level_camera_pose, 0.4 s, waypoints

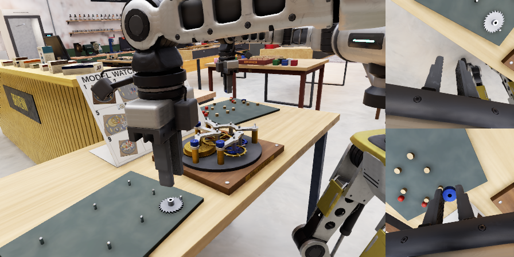R 129 232 1032, 0 100 1, 27 1 -96, 20. L -47 196 334, 0 100 0, 39 0 92, 22. Base. Camera 363, -3 36 93, 100 7 0
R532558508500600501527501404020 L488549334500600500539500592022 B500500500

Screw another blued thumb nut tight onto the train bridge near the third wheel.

R529558495500600500566500425000
